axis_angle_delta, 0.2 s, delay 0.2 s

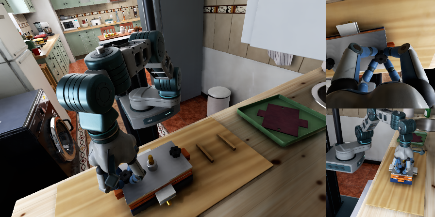R 517 -207 103, -1 0 -100, -80 -60 0, 30, tips 0 -24 156, 23 0 157, 0 25 157, -22 0 157. Base. Camera 798 -185 484, -76 31 -58, 45 89 -11

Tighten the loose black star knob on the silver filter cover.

position: 0.0 -0.1 0.1; rotation: -0.01 0.00 -1.00 51.3; gripper: 1.5; thumb: 0.0 2.2 -1.2; index: -3.4 0.0 -2.2; middle: 0.0 -3.3 -2.1; ring: 3.4 0.0 -2.2
base: 0.0 0.0 0.0
